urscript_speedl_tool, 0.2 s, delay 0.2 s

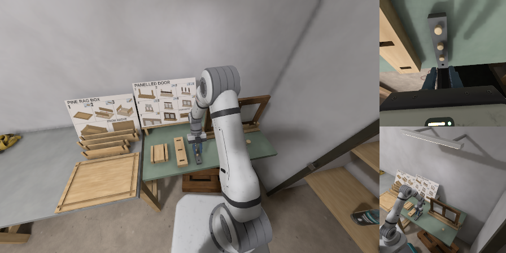R 51 692 428, 9 88 -46, 98 0 19, 28. Base. Camera 766, 0 73 68, 100 0 0

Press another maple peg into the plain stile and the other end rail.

speedl(in_tool([0.020, -0.001, 0.036, 0.00, 0.00, 0.00]), a=5)
rq_move(189)
set_base([0.000, 0.000, 0.00])
